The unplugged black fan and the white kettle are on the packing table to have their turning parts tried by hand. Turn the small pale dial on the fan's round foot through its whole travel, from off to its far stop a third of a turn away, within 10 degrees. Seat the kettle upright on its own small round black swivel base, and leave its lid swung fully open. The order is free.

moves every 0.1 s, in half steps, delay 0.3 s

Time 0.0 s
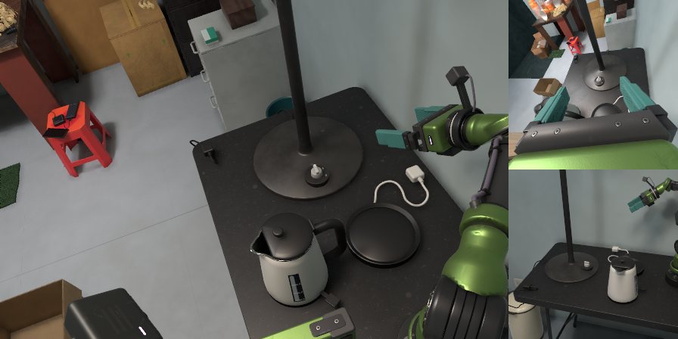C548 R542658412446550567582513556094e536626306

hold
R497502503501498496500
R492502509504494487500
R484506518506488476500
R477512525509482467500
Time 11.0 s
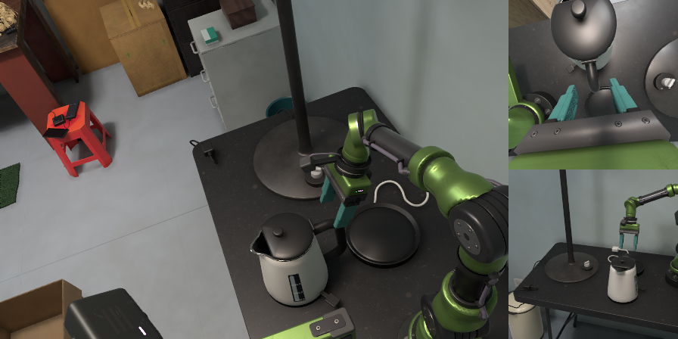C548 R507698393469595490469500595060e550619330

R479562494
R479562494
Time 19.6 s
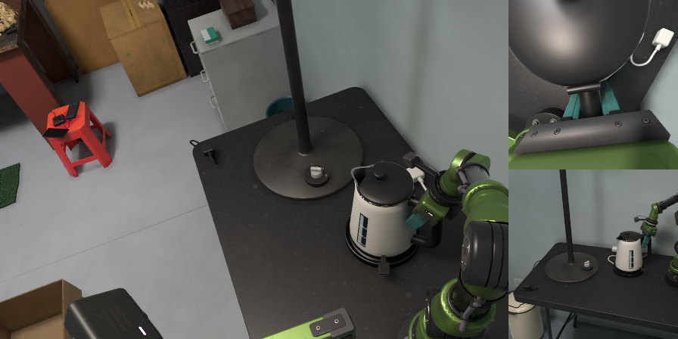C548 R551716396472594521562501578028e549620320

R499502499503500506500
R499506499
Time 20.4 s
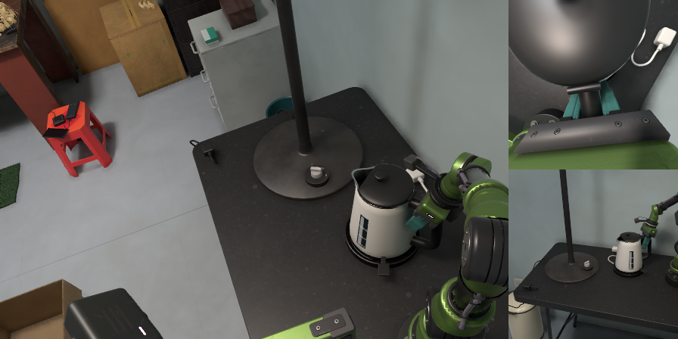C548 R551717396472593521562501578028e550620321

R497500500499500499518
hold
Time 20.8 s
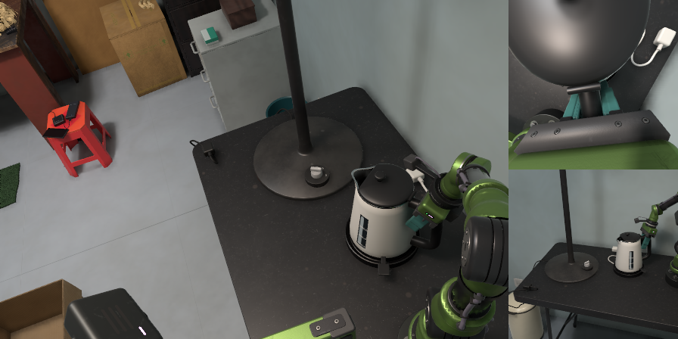C548 R551717396472593521562501578028e550620321

hold
hold
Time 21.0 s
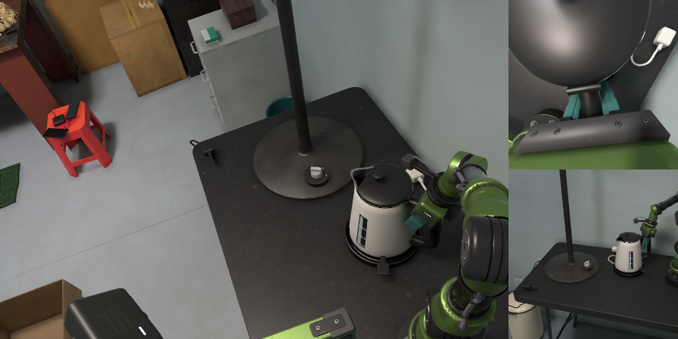C548 R551717396473594521562501578028e549620321

R500496497
R504484496
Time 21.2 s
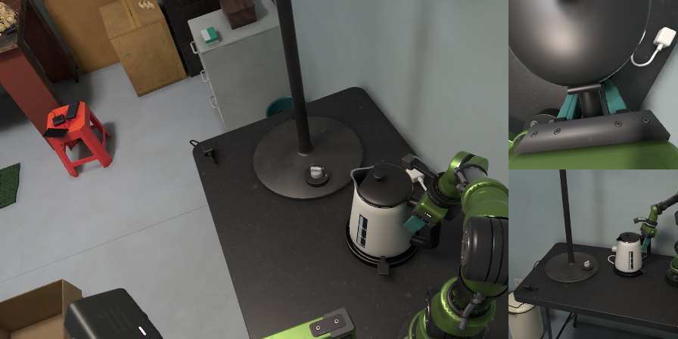C548 R551717396473594521562501578046e549620321

R510468493
R514450491
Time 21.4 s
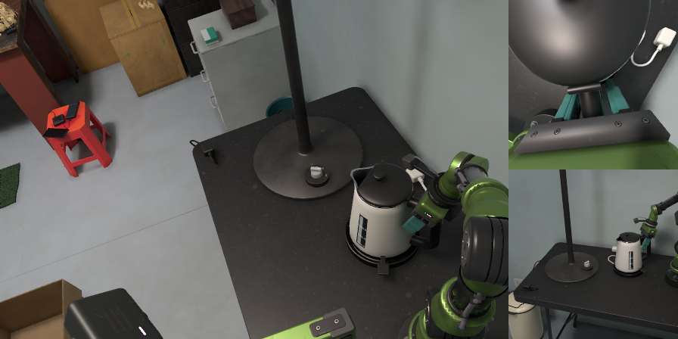C548 R551717396472594521562501578046e549620321

R514432491
R510418493
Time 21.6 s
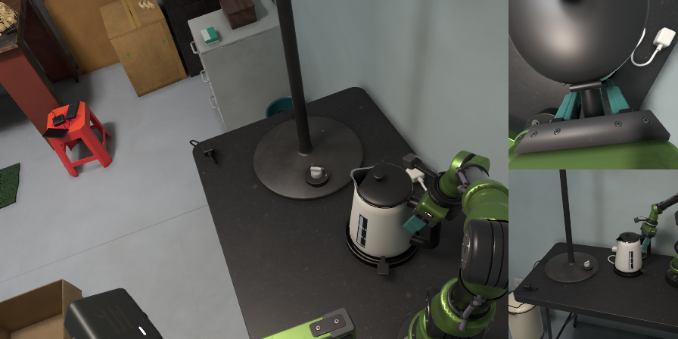C548 R551715395472594521562501578046e549620320

R500414500500500500500
R482416513
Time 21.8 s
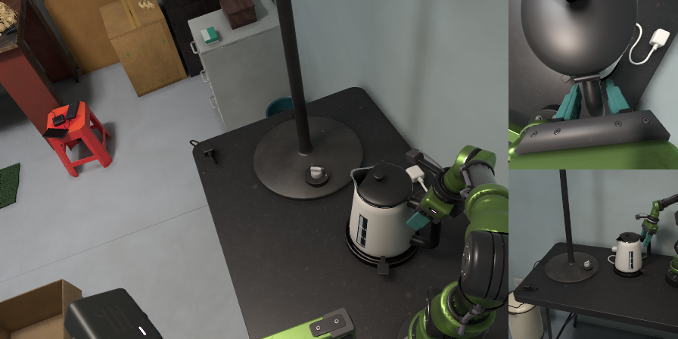C548 R553710394472594521562501578046e548621316

R464426527
R448448542499500499500
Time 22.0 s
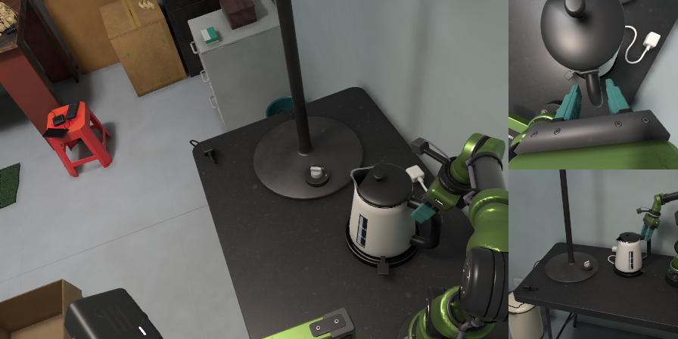C548 R554701393472594521562501578046e547623311

R438474549
R440496545
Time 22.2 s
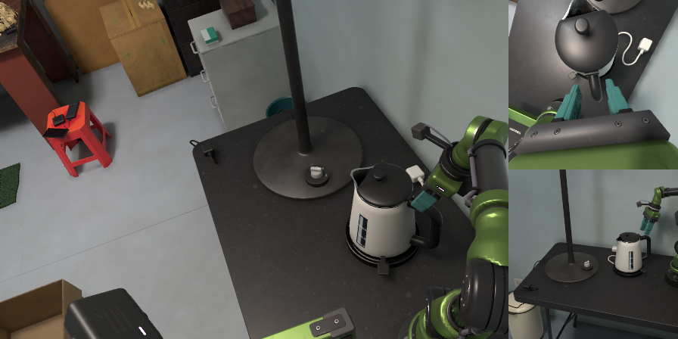C548 R552691395472594521562501578046e546623309

R451508539503500500500
R463510528
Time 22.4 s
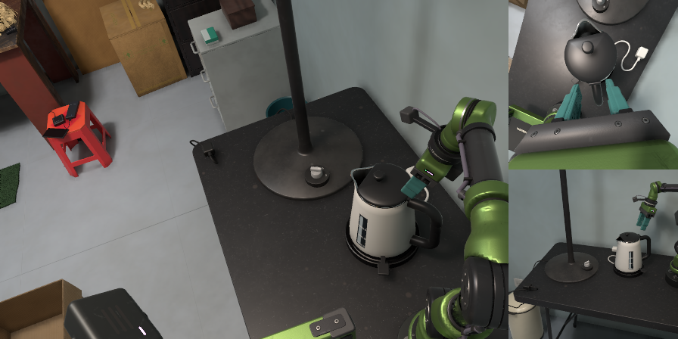C548 R547685399473594521562500578046e547623311

R478508518
R490504507
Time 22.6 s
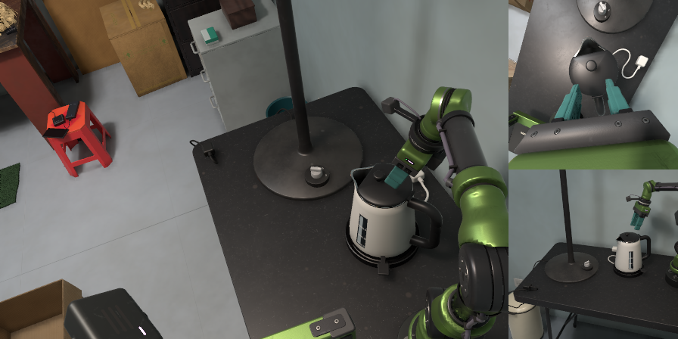C548 R540684404473594520562501578046e547621316

hold
hold
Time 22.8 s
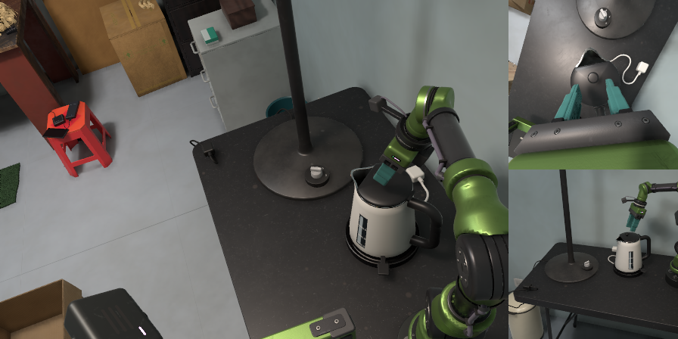C548 R536685408474594521563500578046e548621318

hold
hold
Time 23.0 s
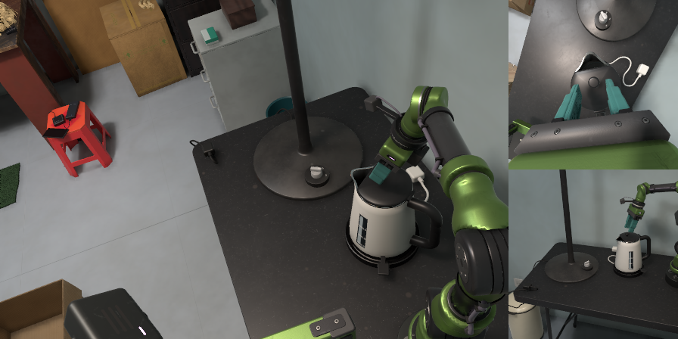C548 R535686409473594521563500578046e548621319

hold
R503502500
hold
R503500500
hold
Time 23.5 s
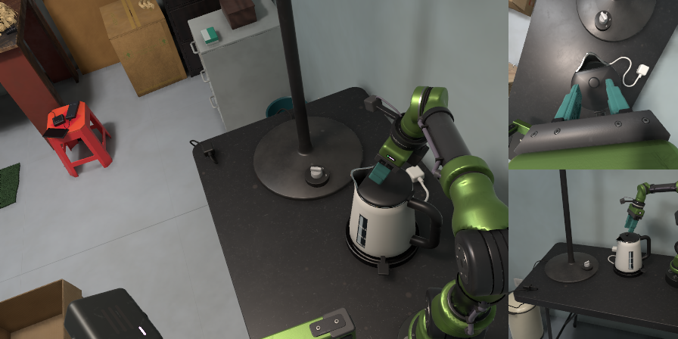C548 R535686409473594522563500578046e548621319

hold
R497508503500500500497
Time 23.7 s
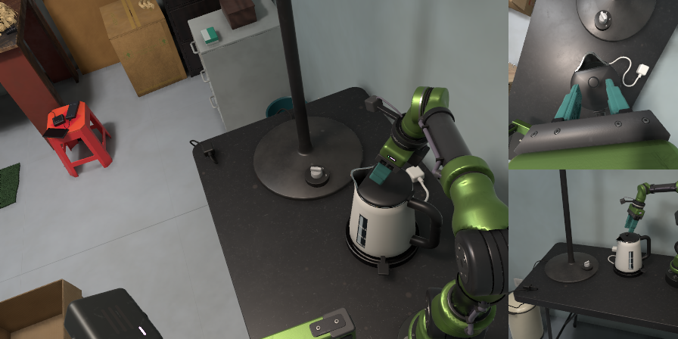C548 R535686408473594522563500578046e548621319

R495516506
R492522506
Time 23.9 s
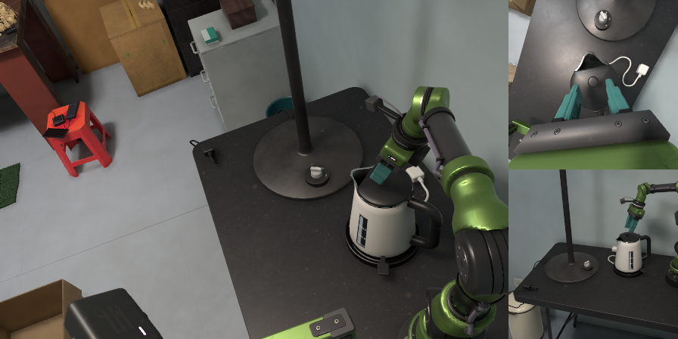C548 R535686408473594522563500578046e548621319

R492526506
R493524505500500500497
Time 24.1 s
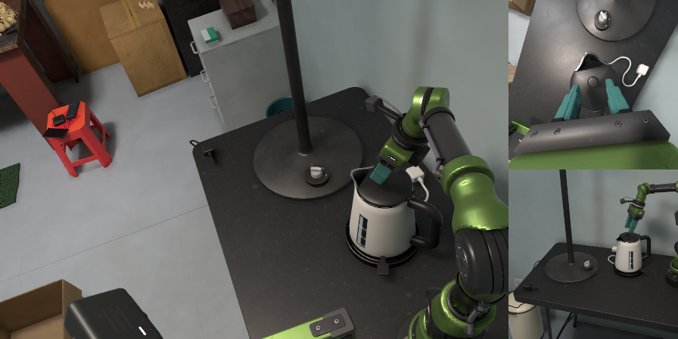C548 R535687409473594522563500578046e548621319

R494516503
R499508501500498500497
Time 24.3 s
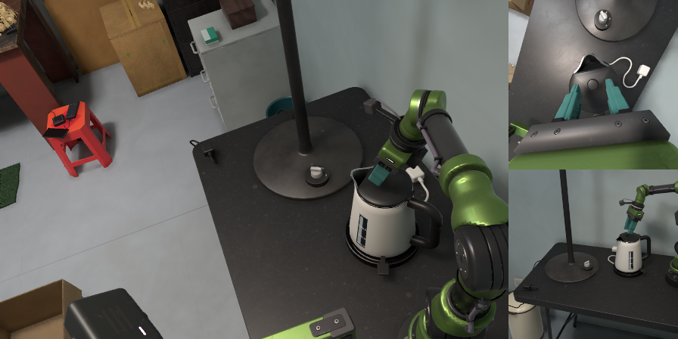C548 R534689409473594522563500578043e548620321

hold
R500500500
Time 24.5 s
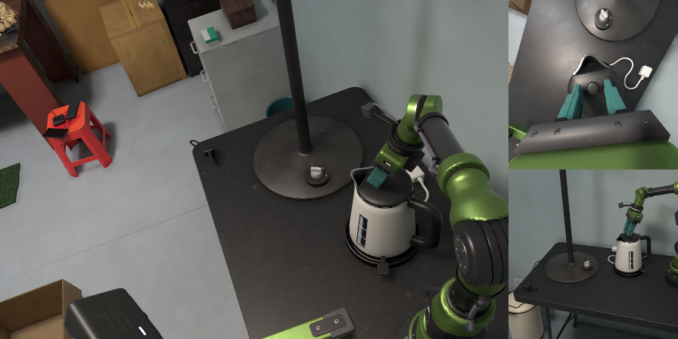C548 R533692410473594522563500578040e548620322

R500500500500502500497
hold
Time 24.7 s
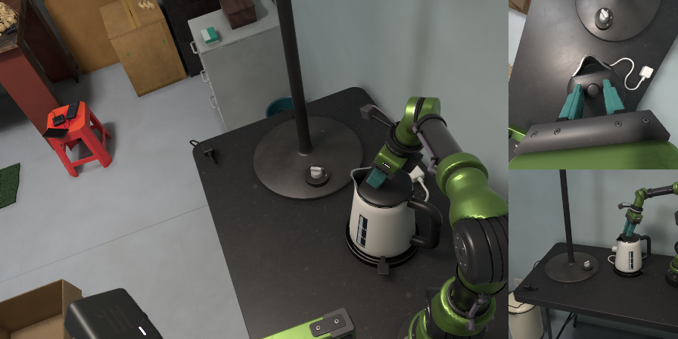C548 R533693410473594521562500578037e548620322

R500500500500500500497
hold
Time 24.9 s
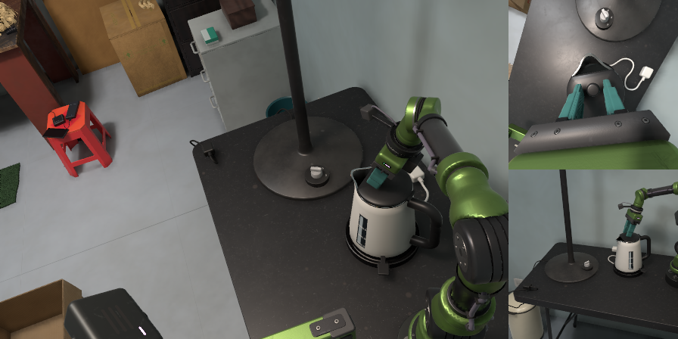C548 R533693410473594521562500579037e548620322

R500500500500500500497
hold
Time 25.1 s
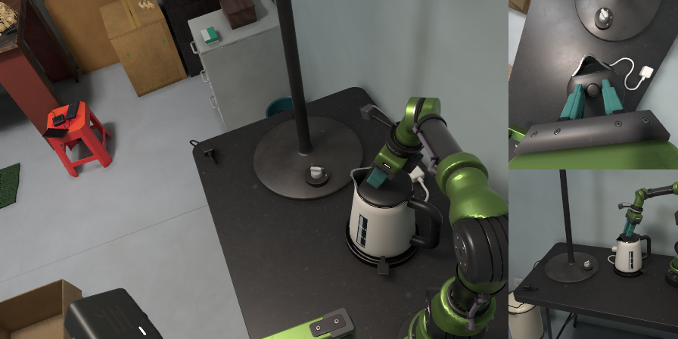C548 R533693410473594522562500578034e548620322

R500500500500500500497
hold
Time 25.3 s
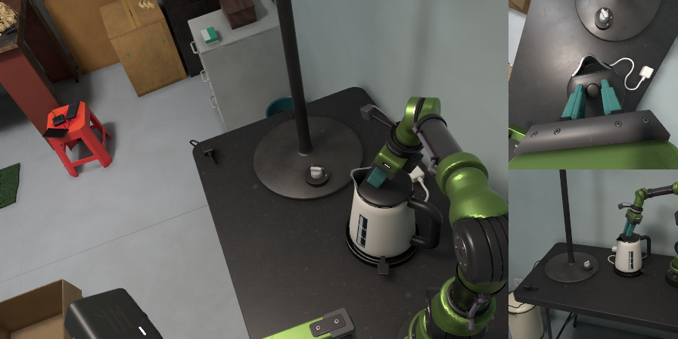C548 R533693410473594521562500578031e548620322

R500500500500500500497
hold
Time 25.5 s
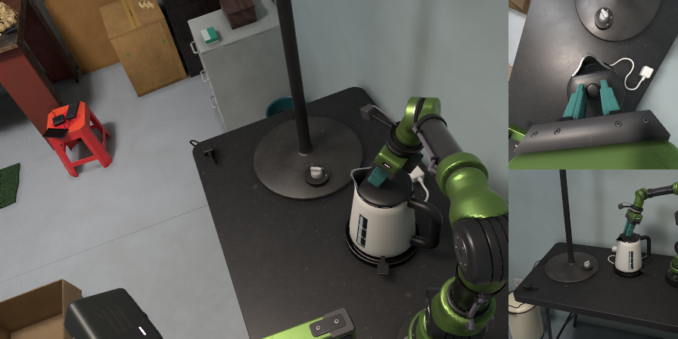C548 R533693410473594521562500578028e548620322

R500500500500500500497
hold
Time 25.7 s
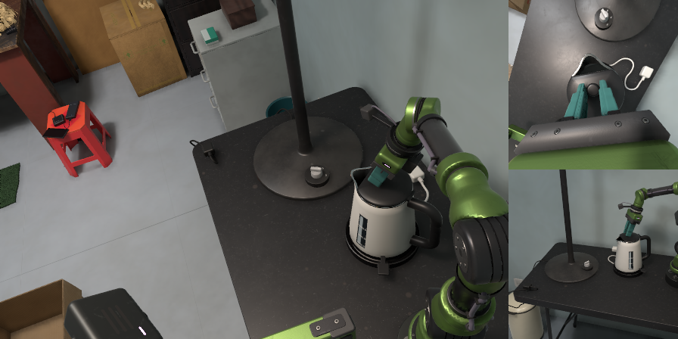C548 R533693410473594521562500578025e548620322

R500498500
R503490497501500501500
R507478495502500504500
R512470490505500507500
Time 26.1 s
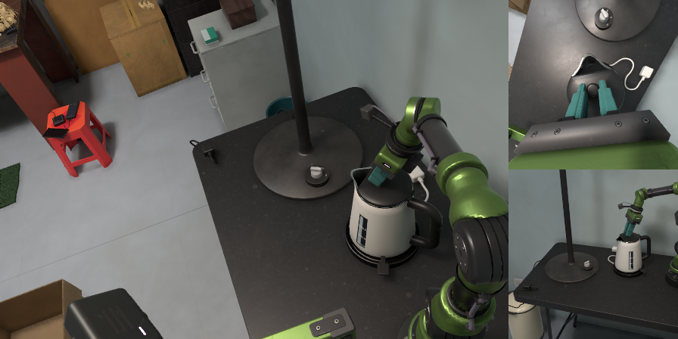C548 R533693410473594522562500578023e548620322

R519464485507500507500
R525464479506500508500
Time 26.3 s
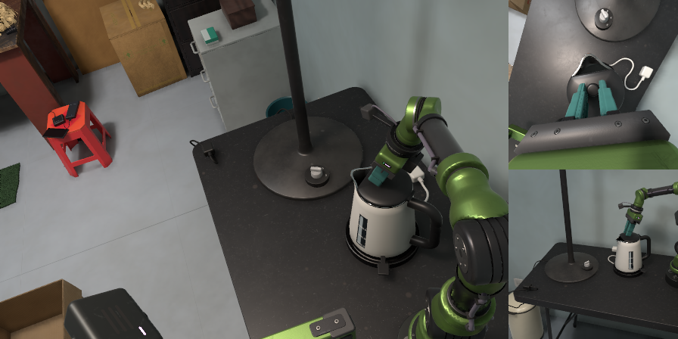C548 R533692410473594522562500578023e548620322

R529468478506500508500
R532474475505500507500
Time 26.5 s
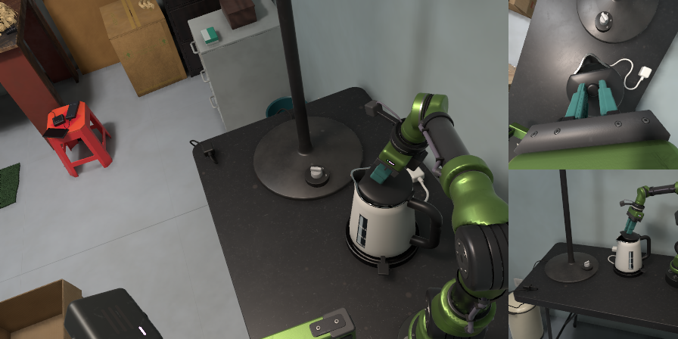C548 R534688409470593524562500578023e548621319

R536480473505500507500
R537488472506500508500
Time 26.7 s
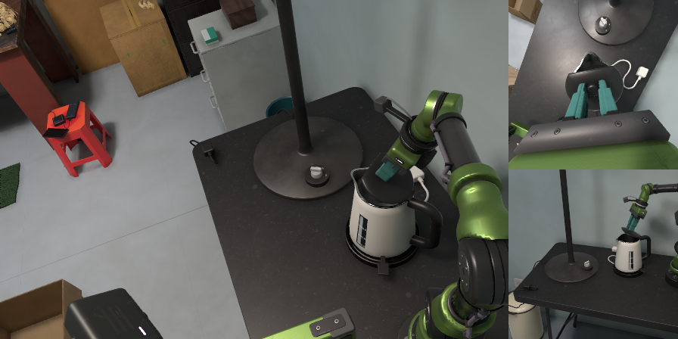C548 R537684407467591526562500578023e548621315

R534494472505500507500
R527498479504500504500
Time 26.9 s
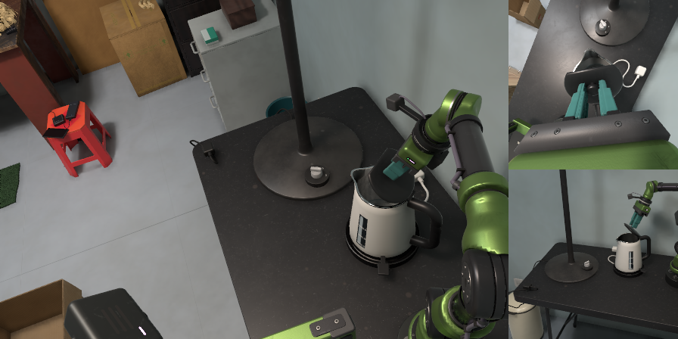C548 R540681404464589528562500578023e547622312

R519502485503500503500
R514504488501500501500
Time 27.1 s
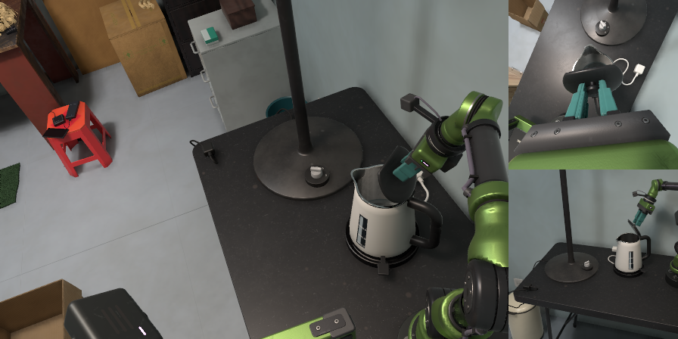C548 R545679401461587531562500578023e547623309

R511504491
R506502497499500501500
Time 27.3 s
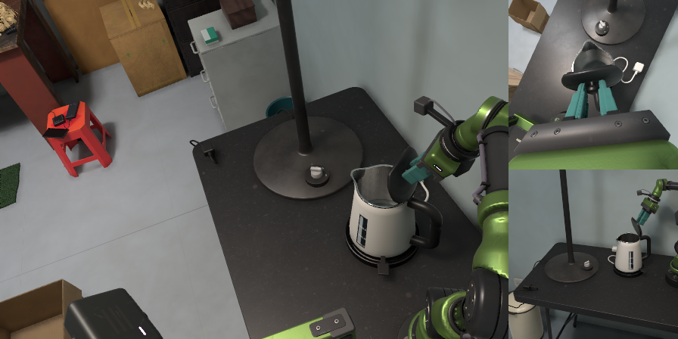C548 R548679399460586532562500578023e547624306

R501502499
hold
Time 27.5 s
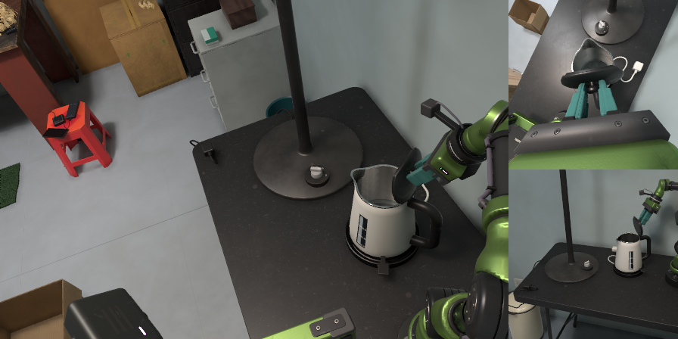C548 R549679397459585533562500578023e547625305

hold
R500500500500500500500
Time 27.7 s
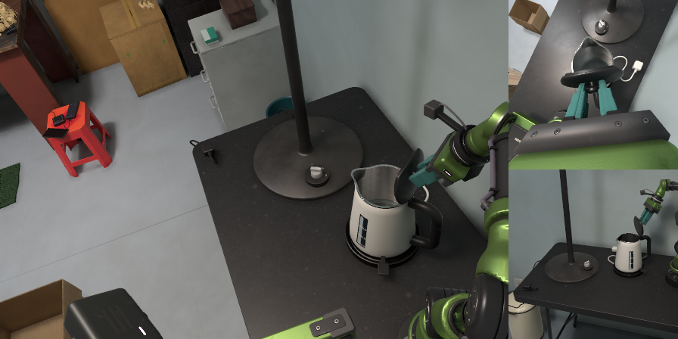C548 R550679397458585533562500578023e547625305

hold
hold
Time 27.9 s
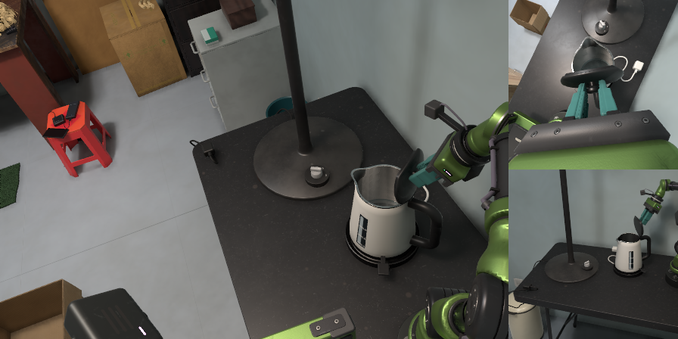C548 R550679397458584533562500578023e547625305

hold
R500500500
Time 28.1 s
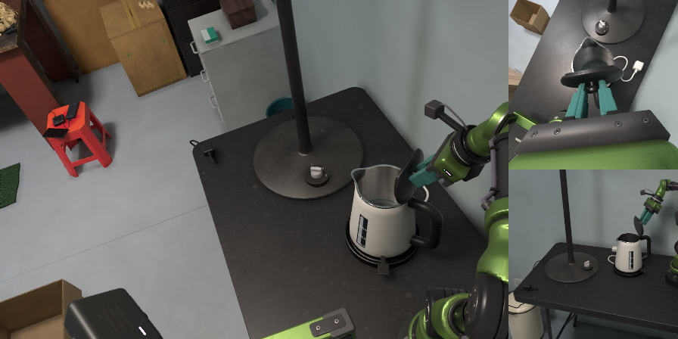C548 R550679397458584533562500578023e547625305

hold
hold
hold
R500500500500500500527
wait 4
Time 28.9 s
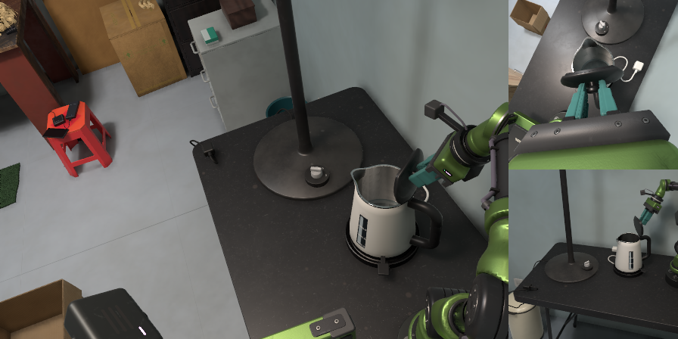C548 R550679397458584533562500578023e547625305

hold
hold
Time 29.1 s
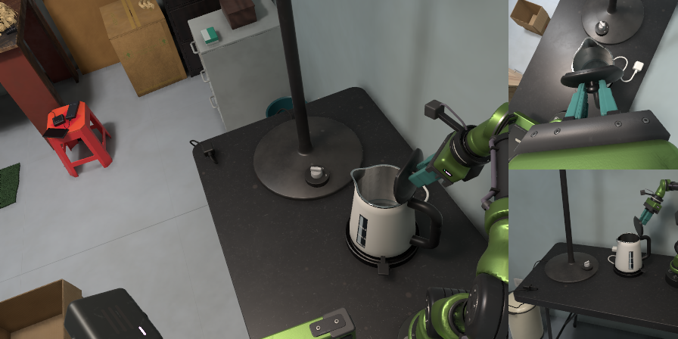C548 R550679397458584533562500578030e547625305

R504492498
R510480493499500499540
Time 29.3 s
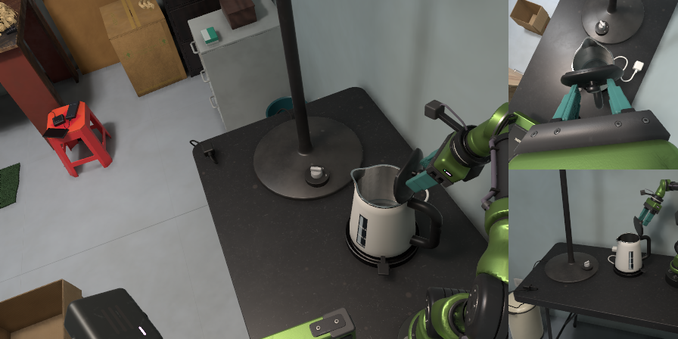C548 R550679397458584533562500578050e547625305

R516460488499500499540
R521438484500500500540
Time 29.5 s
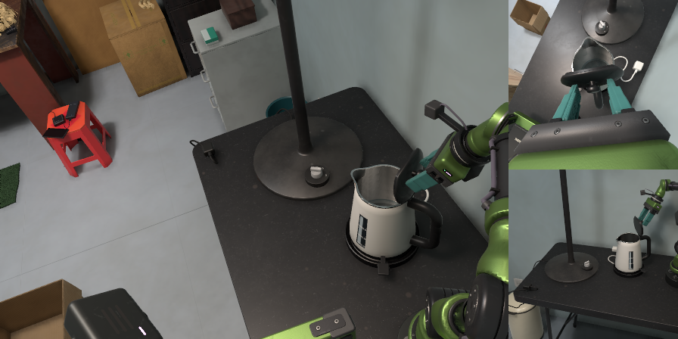C548 R550679397458584533562500578050e547625305

R521426484500500500540
R518426487500500500530
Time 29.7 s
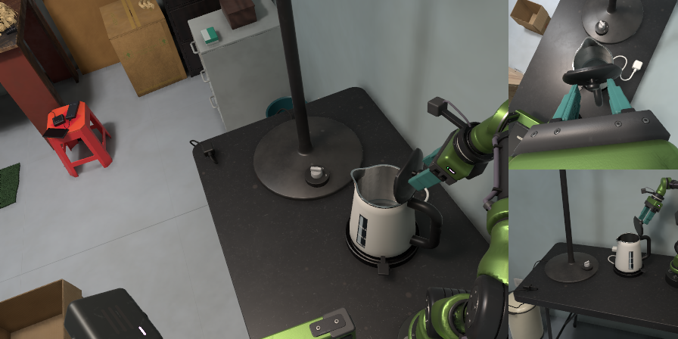C548 R551676396458585533562500578050e547625305

R514438491
R507456495
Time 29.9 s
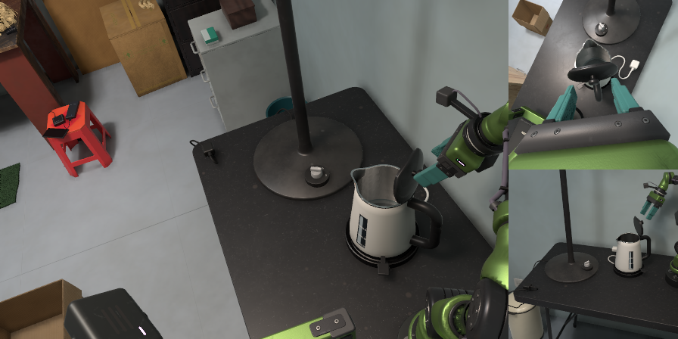C548 R554668394458585533562500578071e547625304

R503476497
R501490499
